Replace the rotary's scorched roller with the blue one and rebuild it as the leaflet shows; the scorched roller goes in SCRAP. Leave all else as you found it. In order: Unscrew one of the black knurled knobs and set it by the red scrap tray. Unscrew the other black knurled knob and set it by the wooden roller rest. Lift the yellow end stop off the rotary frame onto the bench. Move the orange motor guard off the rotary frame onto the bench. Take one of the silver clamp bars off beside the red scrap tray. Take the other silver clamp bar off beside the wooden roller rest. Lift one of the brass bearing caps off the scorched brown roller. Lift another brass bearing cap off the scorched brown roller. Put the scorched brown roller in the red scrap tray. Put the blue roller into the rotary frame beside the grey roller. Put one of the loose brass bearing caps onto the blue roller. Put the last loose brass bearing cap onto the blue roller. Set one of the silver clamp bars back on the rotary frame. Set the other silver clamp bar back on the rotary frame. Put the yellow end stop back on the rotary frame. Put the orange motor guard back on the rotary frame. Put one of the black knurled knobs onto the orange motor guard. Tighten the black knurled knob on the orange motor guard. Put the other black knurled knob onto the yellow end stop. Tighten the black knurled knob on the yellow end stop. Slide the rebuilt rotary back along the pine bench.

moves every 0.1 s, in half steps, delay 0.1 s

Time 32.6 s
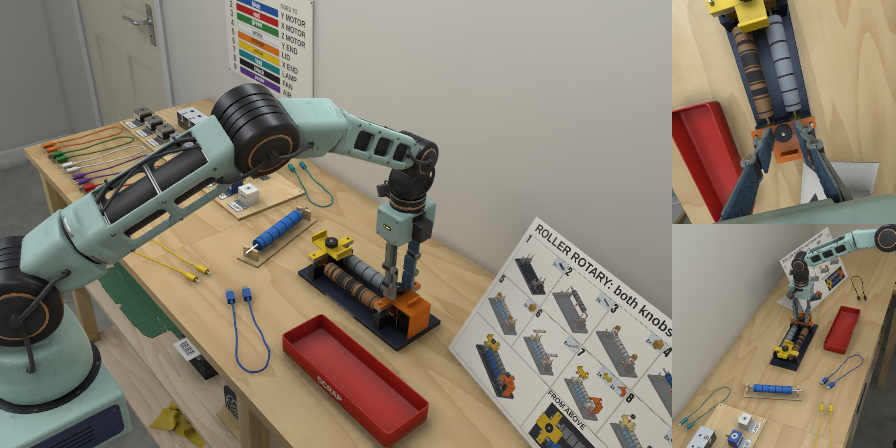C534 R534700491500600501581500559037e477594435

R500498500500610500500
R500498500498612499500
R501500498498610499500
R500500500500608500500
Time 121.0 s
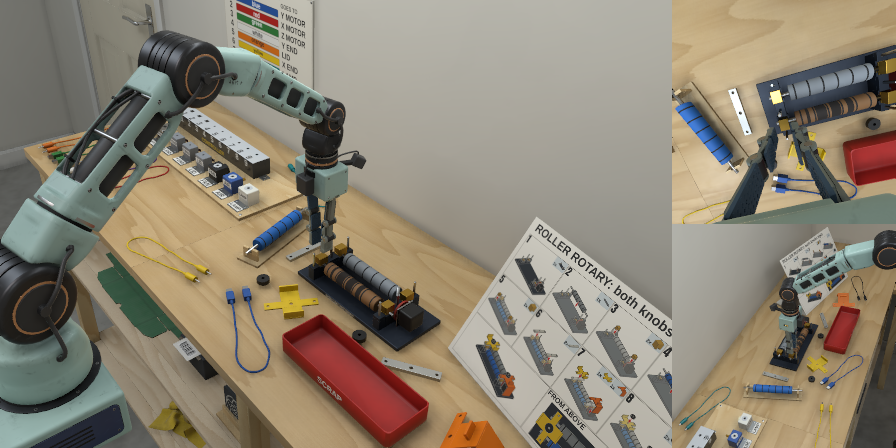C534 R495698524500600501566501425025e449585463

R498520499
R498540499
R499542502
R499528502
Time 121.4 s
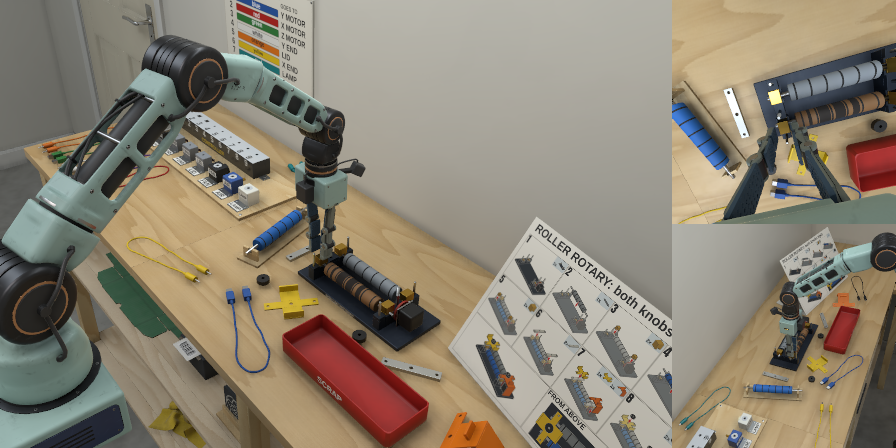C534 R495704524499600501566501425025e450587464

R500514500
hold
R500500500
hold
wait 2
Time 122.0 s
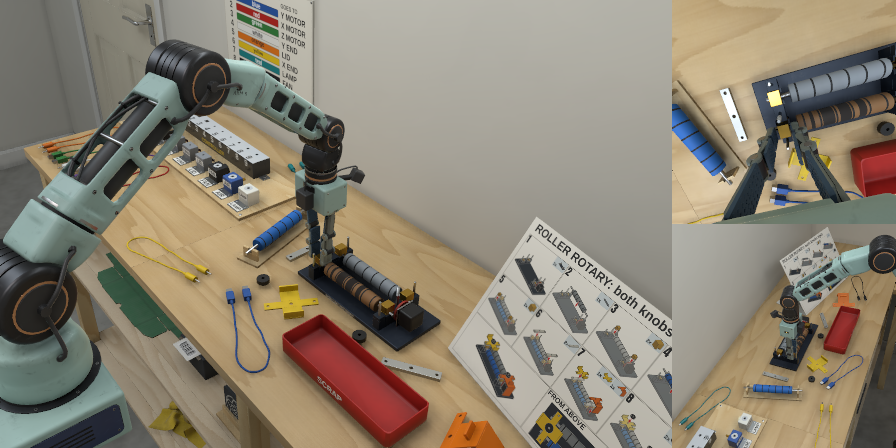C534 R495706524500600501566501425025e450589465

R501500498500500500475
hold
hold
hold
hold
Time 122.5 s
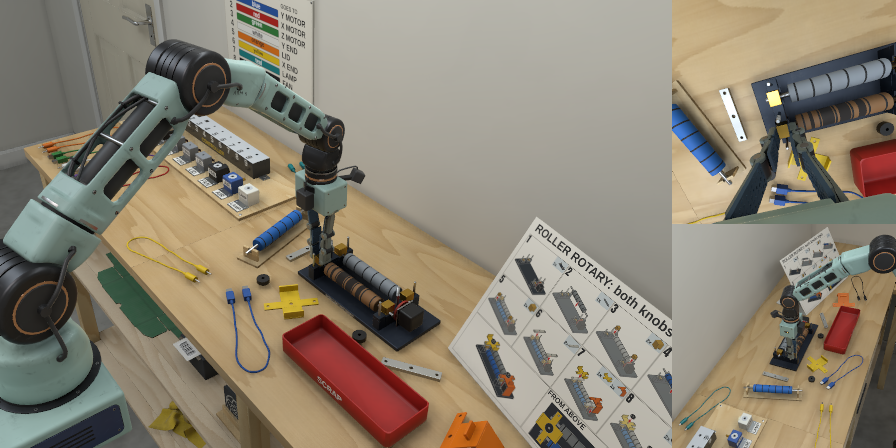C534 R495706524500600501566501425017e450589465

R500480500
R500458500
R500440500
R497440501
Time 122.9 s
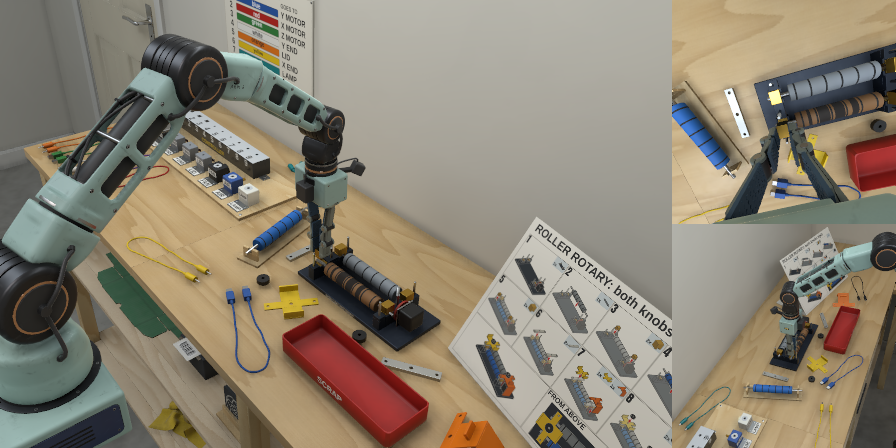C534 R495701524500600501566501425017e449587464

R476462500
R448492501
R433526502
R432546504
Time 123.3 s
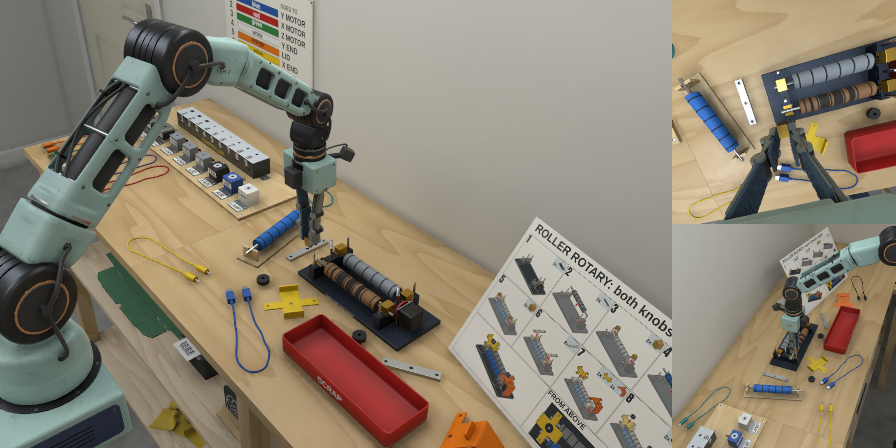C534 R488695524500600501566501425017e445581462

R436558502
R446558501
R464552499
R480540501
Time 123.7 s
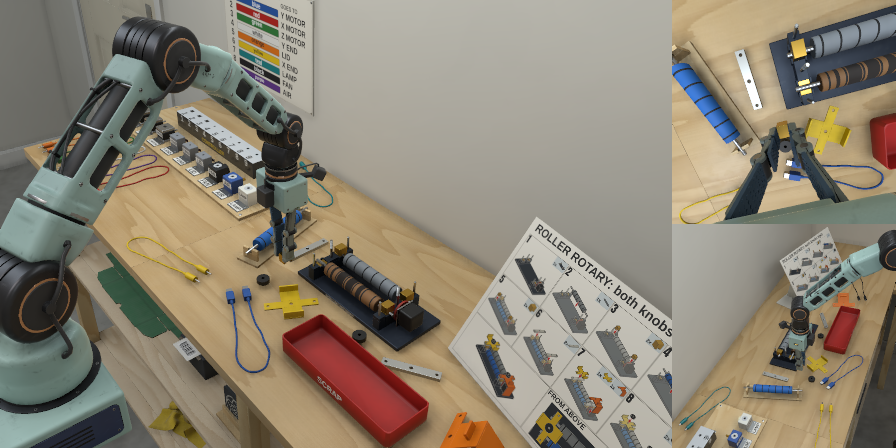C534 R475707524500600500566500425017e440581465

R493526500
R497516501
hold
hold
